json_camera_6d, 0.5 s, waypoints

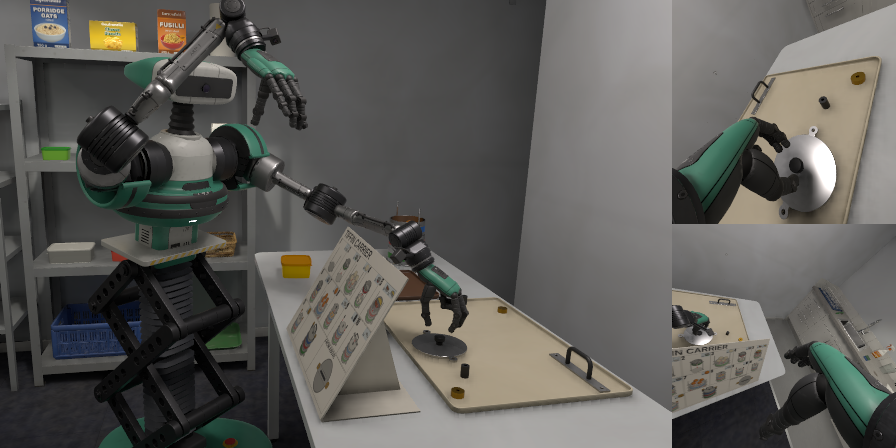R -112 -199 1073, -3 98 21, 82 15 -55, 96, tips 15 -12 123, 21 106 124, 4 106 125, -13 107 122, -28 104 102. L 245 233 1300, -4 98 21, -90 -12 42, 42, tips 15 -19 124, 23 -75 126, 6 -76 125, -10 -40 66, -22 -39 60. Base. Camera 1312, 3 -98 -21
{"right": {"position": [-0.112, -0.199, 1.073], "rotation": [0.569, -0.156, 0.808, 0.822, 0.148, -0.550], "gripper": 0.096, "thumb": [0.015, -0.012, 0.123], "index": [0.021, 0.106, 0.124], "middle": [0.004, 0.106, 0.125], "ring": [-0.013, 0.107, 0.122], "little": [-0.028, 0.104, 0.102]}, "left": {"position": [0.245, 0.233, 1.300], "rotation": [-0.439, 0.171, -0.882, -0.898, -0.123, 0.423], "gripper": 0.042, "thumb": [0.015, -0.019, 0.124], "index": [0.023, -0.075, 0.126], "middle": [0.006, -0.076, 0.125], "ring": [-0.010, -0.040, 0.066], "little": [-0.022, -0.039, 0.060]}, "base": [0.000, 0.000, 0.000]}

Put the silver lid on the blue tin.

{"right": {"position": [-0.112, -0.199, 1.073], "rotation": [0.569, -0.156, 0.807, 0.822, 0.149, -0.550], "gripper": 0.096, "thumb": [0.015, -0.012, 0.123], "index": [0.021, 0.106, 0.124], "middle": [0.004, 0.106, 0.125], "ring": [-0.013, 0.107, 0.122], "little": [-0.028, 0.104, 0.102]}, "left": {"position": [0.245, 0.256, 1.307], "rotation": [-0.439, 0.171, -0.882, -0.898, -0.122, 0.423], "gripper": 0.034, "thumb": [0.015, -0.024, 0.124], "index": [0.023, -0.070, 0.125], "middle": [0.006, -0.072, 0.126], "ring": [-0.010, -0.040, 0.066], "little": [-0.021, -0.039, 0.060]}, "base": [0.000, 0.000, 0.000]}
